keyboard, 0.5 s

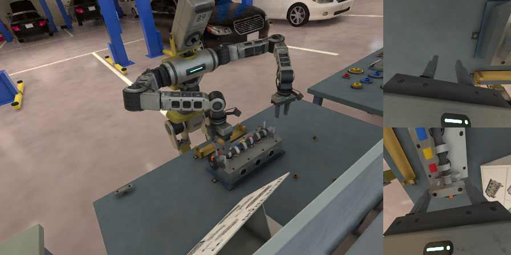R 40 570 659, 0 100 0, 55 0 -84, 81. L 391 636 934, 0 100 0, -95 0 -32, 43. Base. Camera 758, -8 57 82, 99 14 0

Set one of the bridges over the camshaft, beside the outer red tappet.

R> d1 f30 s1 x10
